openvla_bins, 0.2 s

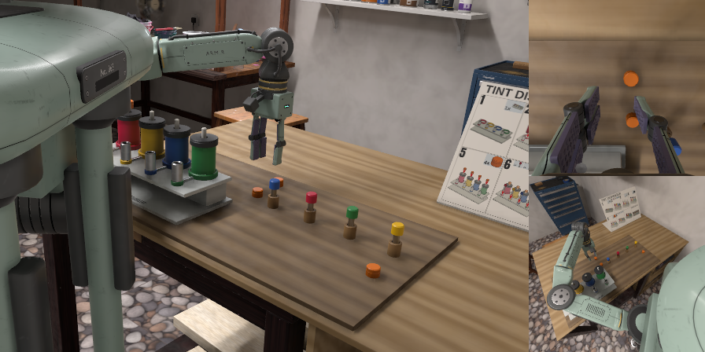R 8 -51 1263, -7 93 36, 77 28 -58, 44. Base. Camera 498, 6 -93 -36

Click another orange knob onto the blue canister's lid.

144 140 130 128 128 128 94 128 128 128
